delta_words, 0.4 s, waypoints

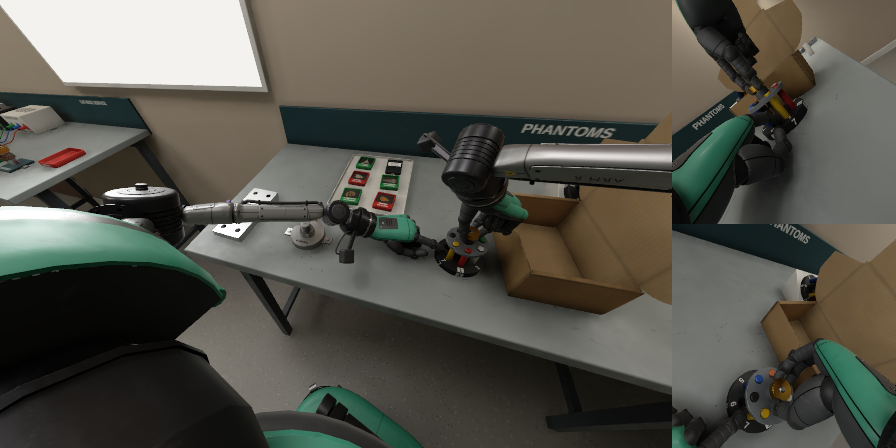R 247 350 299, -1 100 0, 94 1 35, 21, tips 13 28 124, 24 64 125, 6 65 125, -10 41 58, -22 41 52. L 155 457 322, 46 89 -3, -89 46 7, 0, tips 33 -78 94, 30 -119 117, 5 -40 64, -10 -37 59, -22 -37 54. Base. Head 33 40. Camera 1292, -5 72 69, 100 7 0

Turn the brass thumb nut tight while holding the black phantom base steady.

R right 2 down 1 away 2 tipnear 1 cw 46 close 14t500503499i500498499m500499500r500500499l500500500 L left 5 down 24 away 1 cw 1 tipleft 5t500500500i496541509m500500501r500500500l500500501 B500500500
